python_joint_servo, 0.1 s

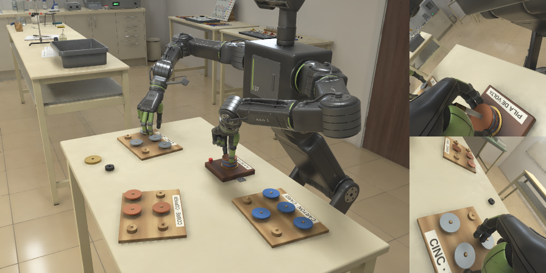R joints 96 68 -105 122 74 -44 21, 439 -204 58, 3 1 -100, 77 64 3, 55, tips 15 12 124, 24 82 125, 6 82 125, -10 41 66, -21 39 59. L joints 93 57 -102 125 117 -55 -54, 304 114 55, -1 -3 -100, 35 94 -3, 42, tips 15 -17 124, 24 -75 126, 7 -74 125, -10 -41 60, -22 -41 54. Torso joints 409. Base. Camera 907 1089 605, -43 -81 -39, -89 46 0
right.servo_j([1.679, 1.189, -1.828, 2.135, 1.283, -0.774, 0.365])
right.gripper.move(0.055)
right.move_thumb(0.015, 0.012, 0.124)
right.move_index(0.024, 0.082, 0.125)
right.move_middle(0.006, 0.082, 0.125)
right.move_ring(-0.010, 0.041, 0.066)
right.move_little(-0.021, 0.039, 0.059)
left.servo_j([1.627, 0.992, -1.787, 2.184, 2.039, -0.952, -0.945])
left.gripper.move(0.042)
left.move_thumb(0.015, -0.017, 0.124)
left.move_index(0.024, -0.075, 0.126)
left.move_middle(0.007, -0.074, 0.125)
left.move_ring(-0.010, -0.041, 0.060)
left.move_little(-0.022, -0.041, 0.054)
torso.move(0.409)
base.move(0.000, 0.000, 0.000)

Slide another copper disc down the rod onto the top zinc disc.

right.move_thumb(0.015, 0.011, 0.124)
right.move_index(0.024, 0.081, 0.125)
right.move_middle(0.006, 0.081, 0.125)
right.move_little(-0.022, 0.040, 0.059)
left.servo_j([1.629, 0.993, -1.785, 2.185, 2.039, -0.953, -0.943])
left.gripper.move(0.049)
left.move_thumb(0.014, -0.013, 0.124)
left.move_index(0.024, -0.079, 0.126)
left.move_middle(0.007, -0.079, 0.126)
left.move_little(-0.021, -0.041, 0.054)
